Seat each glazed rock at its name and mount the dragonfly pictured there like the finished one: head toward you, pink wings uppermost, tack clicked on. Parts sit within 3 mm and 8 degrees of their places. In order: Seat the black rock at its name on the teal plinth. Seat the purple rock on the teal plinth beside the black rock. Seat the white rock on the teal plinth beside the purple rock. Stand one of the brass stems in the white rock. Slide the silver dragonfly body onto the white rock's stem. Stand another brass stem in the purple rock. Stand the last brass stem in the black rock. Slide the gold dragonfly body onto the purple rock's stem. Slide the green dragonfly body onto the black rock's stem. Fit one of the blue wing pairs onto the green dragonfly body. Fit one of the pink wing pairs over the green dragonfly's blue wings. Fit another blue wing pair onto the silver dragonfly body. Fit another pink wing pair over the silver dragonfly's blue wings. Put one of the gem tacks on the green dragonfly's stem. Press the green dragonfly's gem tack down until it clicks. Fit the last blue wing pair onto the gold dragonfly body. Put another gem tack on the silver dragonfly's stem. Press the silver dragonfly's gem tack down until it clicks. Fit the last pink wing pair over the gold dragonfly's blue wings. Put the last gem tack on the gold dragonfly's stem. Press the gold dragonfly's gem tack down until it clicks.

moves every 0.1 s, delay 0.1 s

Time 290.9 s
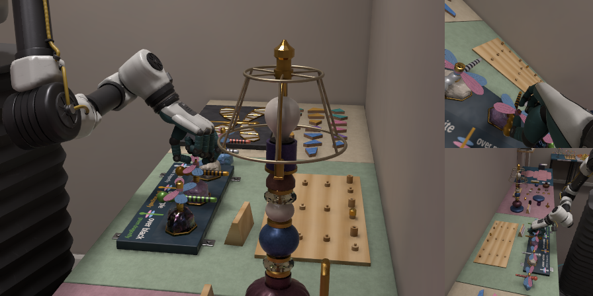C518 R484611560500599490598498481011t517528606i518565608m507543574r490541565l478540557e425567496

Rr500500502l500500502
R500495502t500499500i500501500r500499501
R501487502r500499501
R508482505500502500500i500501500
R520481510501503500500
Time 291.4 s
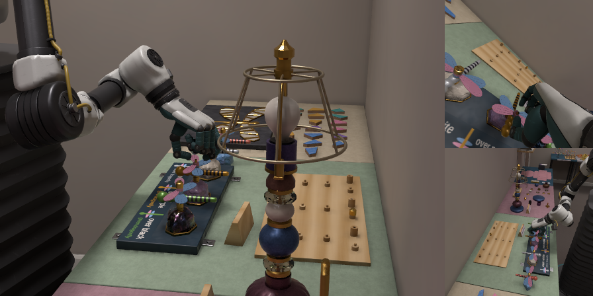C518 R485607560500599490598498480012t517528606i518566608m507544574r490540566l478540559e429566496

R535484512502505500500l501499501
R547489508502505500500
R555494502502506500500
R557497496502506500500
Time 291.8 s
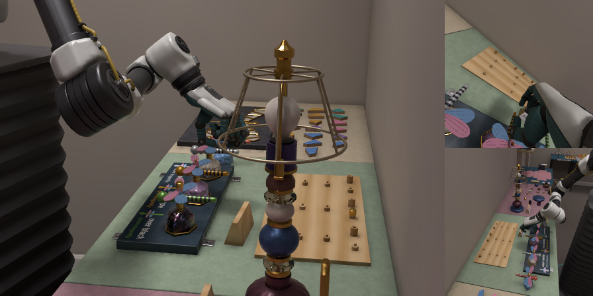C518 R500603563500600492597498474013t517527606i518566608m507544574r490540566l479539560e447560497

R557499491503506500500
R555501486502505500500
R554503484502504499500
R553505482502504499500
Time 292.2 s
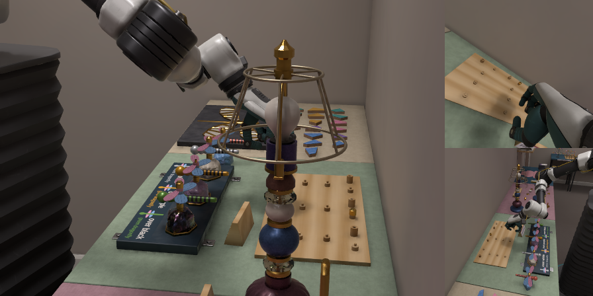C518 R523604558499600495594500467013t517527606i518566608m507544574r490540566l479539560e472537494

R552508479502504499500
R551511477502504499500
R550514476501503499500
R547518475501503499500
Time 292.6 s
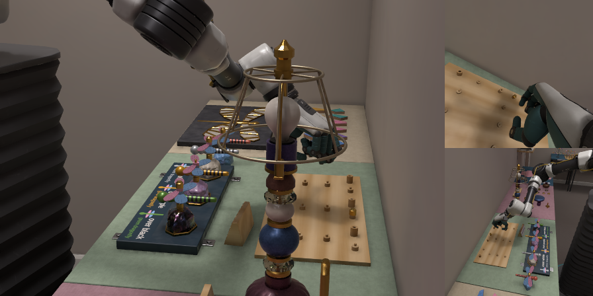C518 R548609548499600499592500461013t517527606i518566608m507544574r490540566l479539560e477532498

R540523477501502499500
R530527481
R518527488500501499500
R508524495
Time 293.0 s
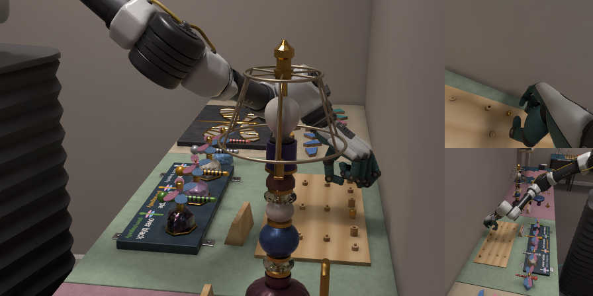C518 R561618540499600500591501459013t517527606i518566608m507544574r490540566l479539560e474542505

R501516499
R498507501
hold
R498498501500500500500
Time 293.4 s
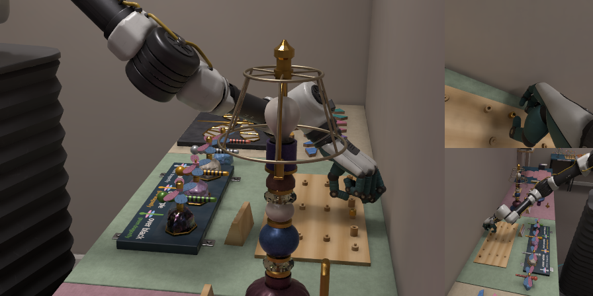C518 R562624539500600500591500458013t517527606i518566608m507544574r490540566l479539560e472549511

hold
R499498501
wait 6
R499497499
hold
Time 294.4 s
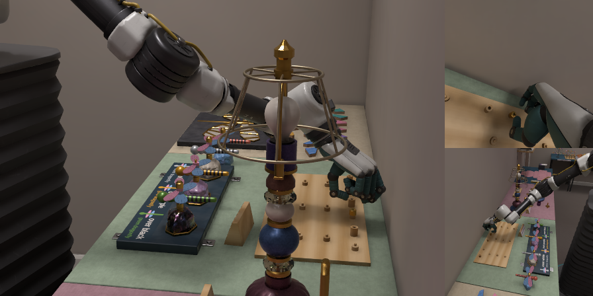C518 R562624540500600500591500458013t517527606i518566608m507544574r490540566l479539560e472549511

hold
hold
R498503500
R497508499
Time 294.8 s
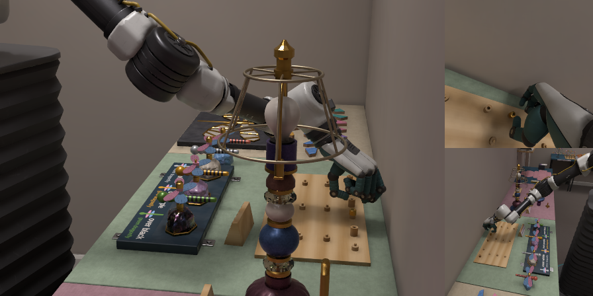C518 R562624539500600500591500458013t517527606i518566608m507544574r490540566l479539560e472549511

R497512499500499500500
R498512500
R498509501
R498506501
